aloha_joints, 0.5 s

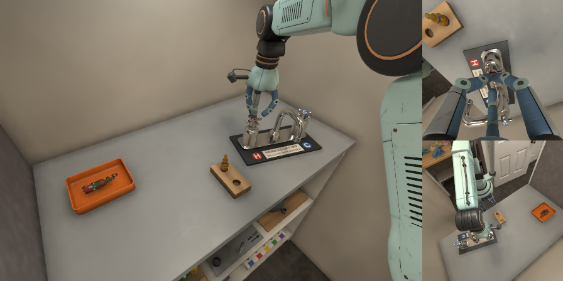R joints 26 20 78 5 72 33, 480 -222 142, 0 1 -100, 49 -87 0, 16, tips 0 -9 147, 9 5 147, -25 14 147. Torso joints 166. Base. Camera 122 237 490, 60 -48 -64, -59 -80 5
[0.449, 0.356, 1.357, 0.095, 1.254, 0.583, 0.11, 0.000, -0.009, 0.147, 0.009, 0.005, 0.147, -0.025, 0.014, 0.147, 0.166, 0.000, 0.000, 0.000]

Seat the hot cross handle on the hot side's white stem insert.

[0.446, 0.364, 1.373, 0.095, 1.230, 0.584, 0.07, 0.000, -0.010, 0.147, 0.009, 0.004, 0.147, -0.018, 0.010, 0.147, 0.166, 0.000, 0.000, 0.000]
